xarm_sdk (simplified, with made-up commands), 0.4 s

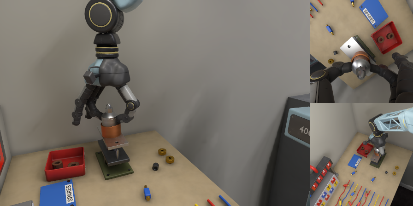R 633 -276 139, 1 1 -100, 82 -57 0, 38, tips 0 -33 159, 30 95 176, 0 28 160, -30 95 176. Camera 666 325 368, -25 -92 -29, -97 26 0
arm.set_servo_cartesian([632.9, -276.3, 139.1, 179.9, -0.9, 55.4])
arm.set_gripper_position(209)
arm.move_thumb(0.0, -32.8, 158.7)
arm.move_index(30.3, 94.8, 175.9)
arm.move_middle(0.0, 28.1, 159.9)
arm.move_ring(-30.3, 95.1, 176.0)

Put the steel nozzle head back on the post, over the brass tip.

arm.set_servo_cartesian([632.9, -275.1, 132.1, 179.9, -0.9, 55.4])
arm.set_gripper_position(126)
arm.move_thumb(0.0, -11.5, 148.0)
arm.move_index(30.3, 94.7, 176.0)
arm.move_middle(0.0, -3.7, 141.4)
arm.move_ring(-30.3, 94.7, 176.2)
